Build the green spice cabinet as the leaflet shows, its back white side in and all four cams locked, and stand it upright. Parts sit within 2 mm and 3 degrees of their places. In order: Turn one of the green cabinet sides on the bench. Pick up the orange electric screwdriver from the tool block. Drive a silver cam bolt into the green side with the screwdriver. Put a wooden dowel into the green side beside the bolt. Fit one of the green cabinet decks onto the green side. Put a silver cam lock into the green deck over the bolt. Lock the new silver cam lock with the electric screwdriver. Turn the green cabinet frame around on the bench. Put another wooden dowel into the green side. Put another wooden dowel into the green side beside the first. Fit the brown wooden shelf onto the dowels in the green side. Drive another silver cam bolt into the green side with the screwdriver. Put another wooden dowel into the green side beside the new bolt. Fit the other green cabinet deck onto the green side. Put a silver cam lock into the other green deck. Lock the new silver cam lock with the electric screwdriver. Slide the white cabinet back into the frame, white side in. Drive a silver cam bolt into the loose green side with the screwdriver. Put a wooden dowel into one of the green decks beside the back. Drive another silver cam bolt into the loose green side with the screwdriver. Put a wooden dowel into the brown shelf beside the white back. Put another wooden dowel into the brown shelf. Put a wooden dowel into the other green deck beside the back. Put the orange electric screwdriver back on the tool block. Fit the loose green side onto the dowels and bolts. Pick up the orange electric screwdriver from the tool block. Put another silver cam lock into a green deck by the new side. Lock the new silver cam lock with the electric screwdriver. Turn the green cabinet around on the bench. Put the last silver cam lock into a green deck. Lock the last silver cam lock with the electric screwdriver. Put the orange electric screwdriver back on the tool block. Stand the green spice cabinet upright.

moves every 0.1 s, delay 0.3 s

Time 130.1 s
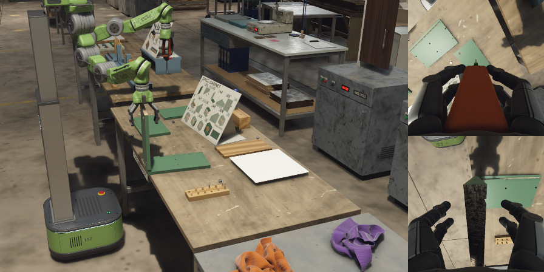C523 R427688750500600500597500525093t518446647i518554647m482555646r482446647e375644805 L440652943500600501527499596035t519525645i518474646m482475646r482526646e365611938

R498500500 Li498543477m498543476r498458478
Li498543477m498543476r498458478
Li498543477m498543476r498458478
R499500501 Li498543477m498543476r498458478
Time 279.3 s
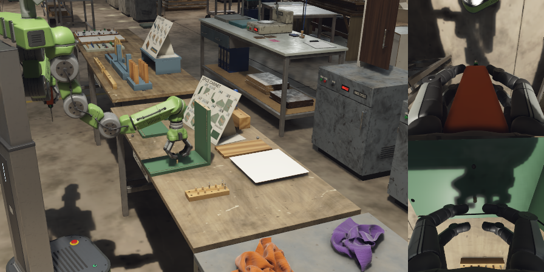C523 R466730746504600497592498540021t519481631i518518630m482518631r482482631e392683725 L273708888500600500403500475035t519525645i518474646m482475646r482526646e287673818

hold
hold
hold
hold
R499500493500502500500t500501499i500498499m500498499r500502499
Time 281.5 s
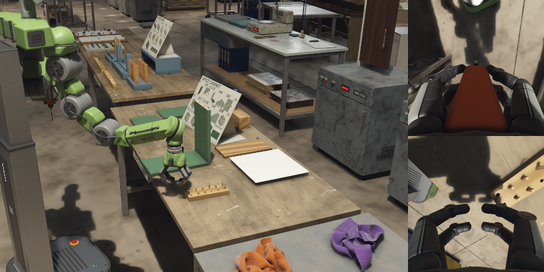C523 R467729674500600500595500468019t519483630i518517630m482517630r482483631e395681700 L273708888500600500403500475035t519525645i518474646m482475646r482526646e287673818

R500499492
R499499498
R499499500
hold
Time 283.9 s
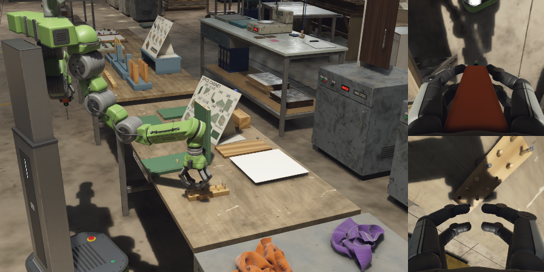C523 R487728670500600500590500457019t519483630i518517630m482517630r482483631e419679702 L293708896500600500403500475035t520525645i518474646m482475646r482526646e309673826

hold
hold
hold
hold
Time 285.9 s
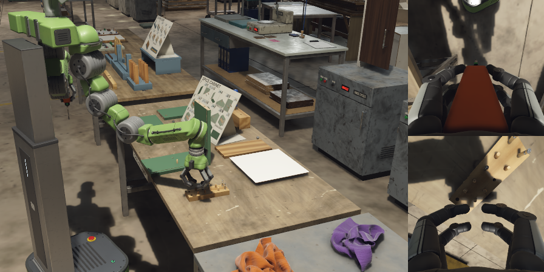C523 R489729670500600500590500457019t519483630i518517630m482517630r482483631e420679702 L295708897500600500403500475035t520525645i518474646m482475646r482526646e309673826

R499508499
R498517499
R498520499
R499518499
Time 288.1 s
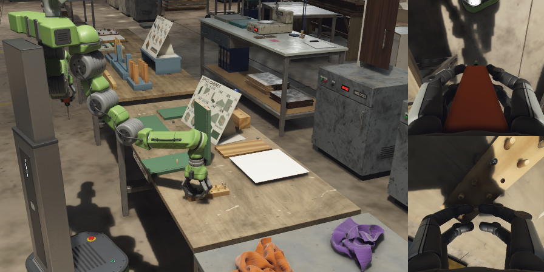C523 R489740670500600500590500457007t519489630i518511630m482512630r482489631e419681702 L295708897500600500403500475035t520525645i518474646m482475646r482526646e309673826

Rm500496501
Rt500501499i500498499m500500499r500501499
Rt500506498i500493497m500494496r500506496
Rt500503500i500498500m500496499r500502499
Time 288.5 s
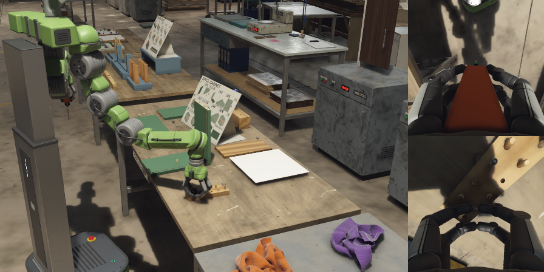C523 R489740670500600500590500457008t519487631i518511631m482508631r482494631e419681702 L295708897500600500403500475035t520525645i518474646m482475646r482526646e309673826

Rt500501500i500498499m500498499r500503499
Rt500504498i500493496m500493496r500508496
Rt500508495i500487492m500488492r500513491
Rt500509494i500486491m500486491r500514490
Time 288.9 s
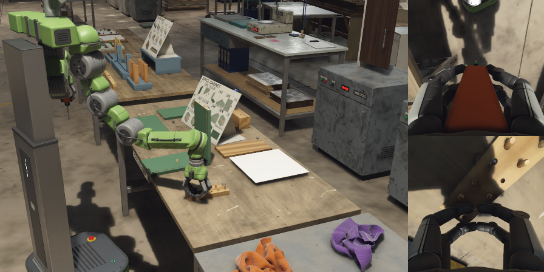C523 R489740670500600500590500457005t519489631i518510631m482507631r482495631e419681702 L295708897500600500403500475035t520525645i518474646m482475646r482526646e309673826

Rt500509494m500486491r500515490
Rt500509495i500486492
hold
hold
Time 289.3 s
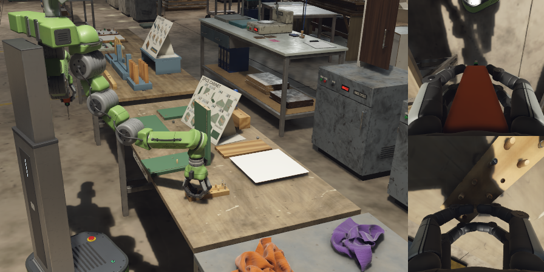C523 R489740670500600500590500457003t519490630i518509630m482506630r482496630e419681702 L295708897500600500403500475035t520525645i518474646m482475646r482526646e309673826

R500495499
R500489499
R499482499
R498478500
R499477500
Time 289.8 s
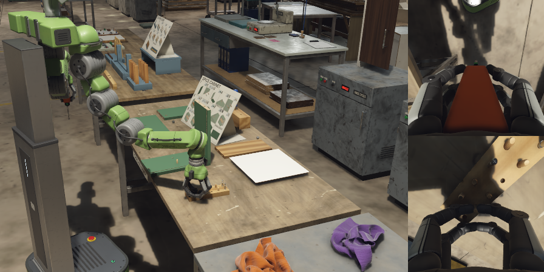C523 R489739670500600500590500457003t519490630i518509630m482507630r482496630e419681702 L295708897500600500403500475035t520525645i518474646m482475646r482526646e309673826

R500479500
R500487499
hold
hold
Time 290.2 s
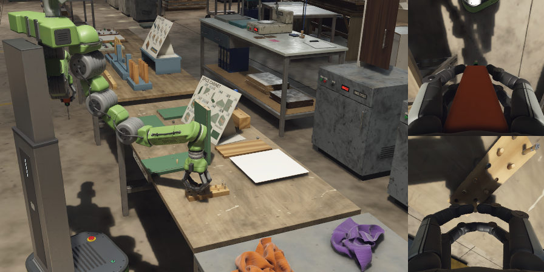C523 R489731670500600500590500457003t519490630i518509630m482507630r482496630e419679702 L295708897500600500403500475035t520525645i518474646m482475646r482526646e309673826

hold
R499499500
R499494500e500495500 L499494500e500494500
R499486500e500486500 L499485500e500486500
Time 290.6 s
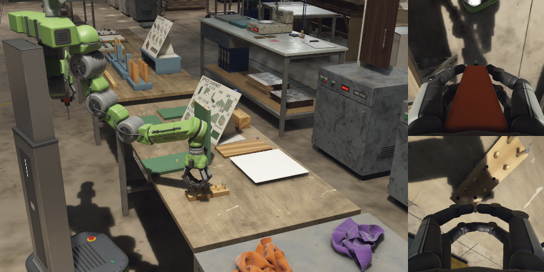C523 R489728670500600500590500457003t519490630i518509630m482507630r482496630e420678702 L295708897500600500403500475035t520525645i518474646m482475646r482526646e309673826

R499479499e500480500 L499478499e500479500
R499478499e500479500 L499477499e500478500
R499480499e500480500 L499480499e500480500
R499487500e500486500 L499486500e500486500
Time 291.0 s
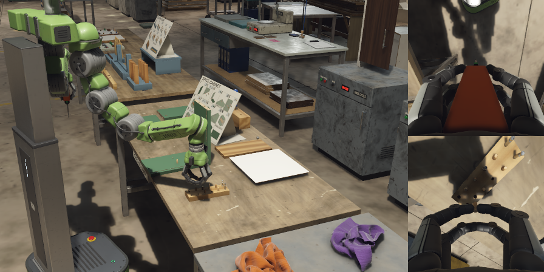C523 R489723670500600500590500457003t519490630i518509630m482507630r482496630e420676702 L295704897500600500403500475035t520525645i518474646m482475646r482526646e309670826

hold
hold
hold
hold
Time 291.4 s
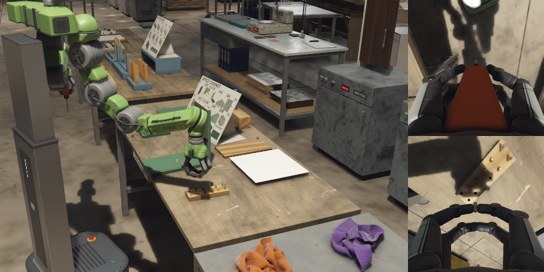C523 R489716670500600500590500457003t519490630i518509630m482507630r482496630e420667702 L295697897500600500403500475035t520525645i518474646m482475646r482526646e309662826

hold
R497500505500498500500
R495501512500496500500
R491503524500493500500
R487505535500491500500
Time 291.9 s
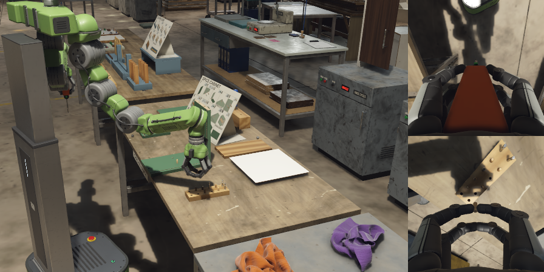C523 R489717670500600500590500457003t519490630i518509630m482507630r482496630e420667702 L295697897500600500403500475035t520525645i518474646m482475646r482526646e309662826

R484507544501488500500
R483507548501487500500
R483507549500486500500
R483508549500486500500
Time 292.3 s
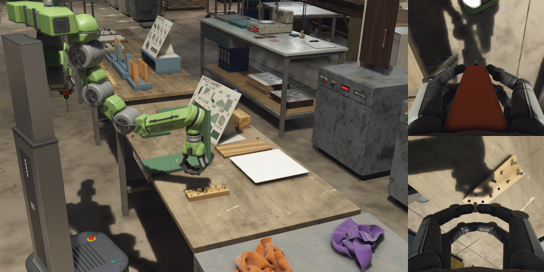C523 R485718680500600500594500466003t519490630i518509630m482507630r482496630e415671707 L295697897500600500403500475035t520525645i518474646m482475646r482526646e309662826

R483508549501486500500
R483508549501486501500
R483507548501487501500
R483507548501487500500
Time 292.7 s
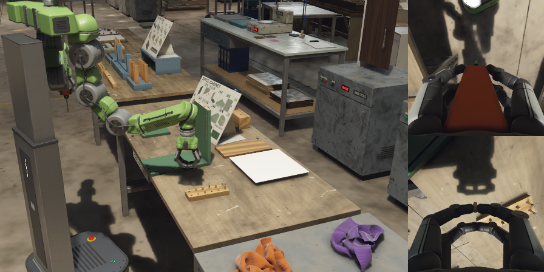C523 R478721702501600499599499487003t519490630i518509630m482507630r482496630e404676717 L295697897500600500403500475035t520525645i518474646m482475646r482526646e309662826

R483508549501486500500
R483508549501486500500
R483508548501486501500
R484507547501487501500
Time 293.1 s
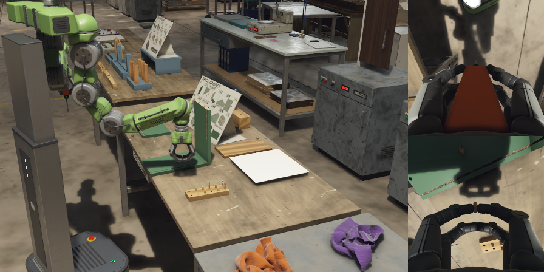C523 R471725724500600499600500508003t519490630i518509630m482507630r482496630e396679722 L295697897500600500403500475035t520525645i518474646m482475646r482526646e309662826

R485507544501488500500
R486506538501489500500
R490504527501492500500 L500498498
R494502516501495500500
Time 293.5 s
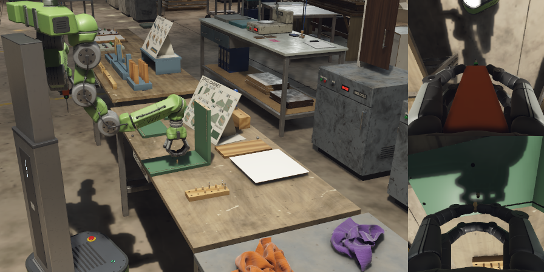C523 R464728746500600499596500529003t519490630i518509630m482507630r482496630e391681726 L295697897500600500403500475035t520525645i518474646m482475646r482526646e309662826

R498500506
R499500501
R500500499
R500499498501500500500
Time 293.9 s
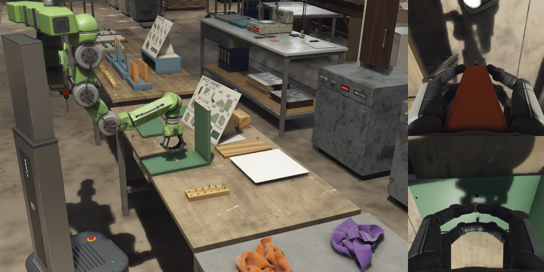C523 R459730759500600499591500540003t519490630i518509630m482507630r482496630e390681728 L295697897500600500403500475035t520525645i518474646m482475646r482526646e309662826

R500499498
hold
R500500499
hold
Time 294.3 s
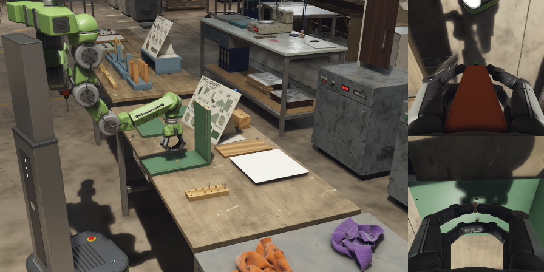C523 R459730760500600500591500541003t519490630i518509630m482507630r482496630e390681728 L295697897500600500403500475035t520525645i518474646m482475646r482526646e309662826

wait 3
R500503499
R500507500499500499500
R500511501
R500513501499500498500
R501511500499500498500
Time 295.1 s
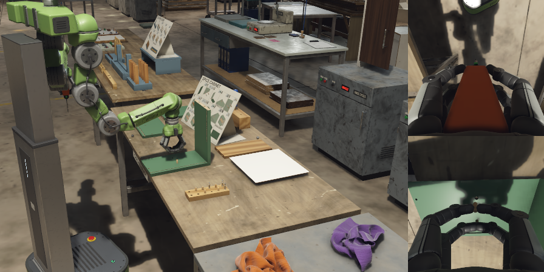C523 R459731760500600500591500541003t519490630i518509630m482507630r482496630e390681728 L295697897500600500403500475035t520525645i518474646m482475646r482526646e309662826

R500508499499500498500
R500504499
hold
hold
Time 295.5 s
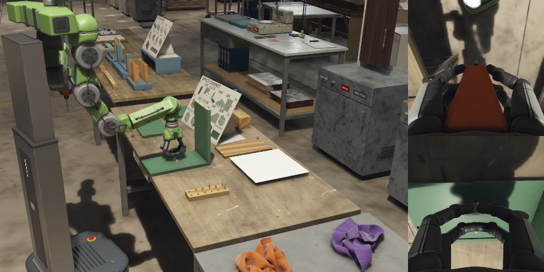C523 R460736761502600498591499541003t519490630i518509630m482507630r482496630e389682728 L295697897500600500403500475035t520525645i518474646m482475646r482526646e309662826

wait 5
R499501498
R499502498
R500503498
R500503499
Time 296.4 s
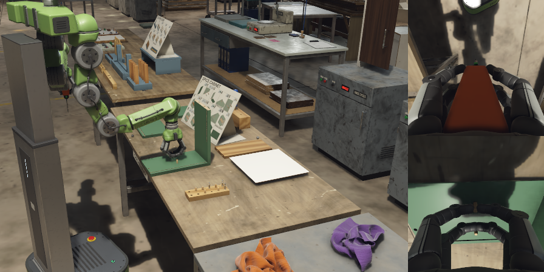C523 R460737761504600498591498541003t519490630i518509630m482507630r482496630e389683728 L295697897500600500403500475035t520525645i518474646m482475646r482526646e309662826

R500503499
hold
hold
hold
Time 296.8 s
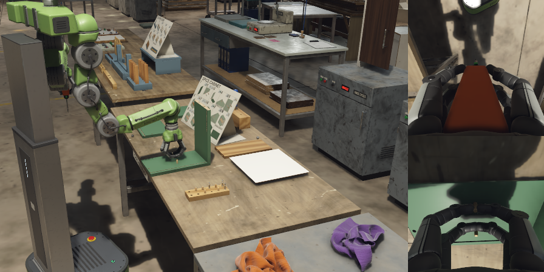C523 R460738760504600498591498541003t519490630i518509630m482507630r482496630e389683728 L295697897500600500403500475035t520525645i518474646m482475646r482526646e309662826

hold
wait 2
R500504499t500513491i501480487m500480486r500520485
R500506499t500515489i501478485m500478484r500522483
R500507499i501478484r500522482
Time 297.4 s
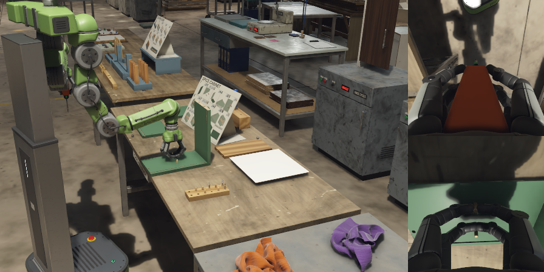C523 R460738760504600498591498541003t519490630i518509630m482507630r482496630e389683728 L295697897500600500403500475035t520525645i518474646m482475646r482526646e309662826

R500508499i501478484
R500510499i501478485
R500511499
R499512499
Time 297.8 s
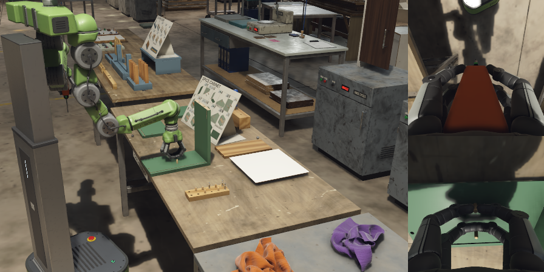C523 R460739760504600498591497541003t519490629i518509630m482506630r482496630e389683728 L295697897500600500403500475035t520525645i518474646m482475646r482526646e309662826

R499513499
hold
hold
hold
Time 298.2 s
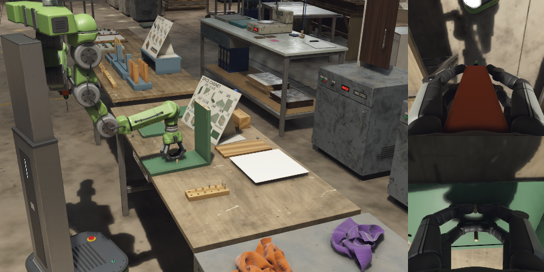C523 R460741760504600499591497541003t519490628i518509629m482506630r482496630e389683728 L294697897500600500403500475035t520525645i518474646m482475646r482526646e309662826

R500506498
R500503498t500511494i500482489m500482488r500518487
Rt500504498i500493497m500493497r500507497
Rt500499500i500499500m500500501r500500501
Rt500499500i500501500m500501500r500499500
